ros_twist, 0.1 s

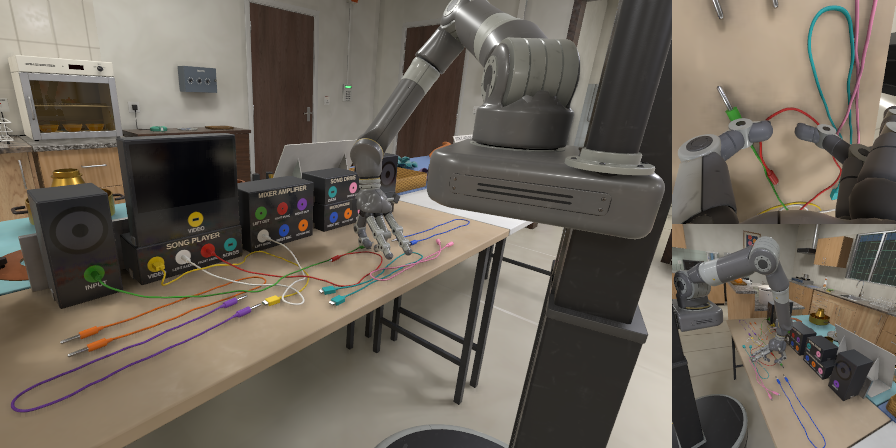R 403 -212 21, -17 9 -98, -83 52 19, 26, tips 0 -26 158, 30 125 156, 0 24 160, -30 124 157. Base. Camera -7 718 437, 47 -82 -32, -86 -51 4

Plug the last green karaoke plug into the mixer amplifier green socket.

twist: {linear: {x: 0.001, y: -0.001, z: 0.020}, angular: {x: 0.00, y: 0.00, z: 0.00}}
gripper: {position: 0.027}
thumb: {thumb_x: 0.000, thumb_y: 0.000, thumb_z: 0.000}
index: {index_x: 0.000, index_y: 0.000, index_z: 0.000}
middle: {middle_x: 0.000, middle_y: 0.000, middle_z: 0.000}
ring: {ring_x: 0.000, ring_y: 0.000, ring_z: 0.000}
cmd_vel: {linear: {x: 0.000, y: 0.000}, angular: {z: 0.00}}
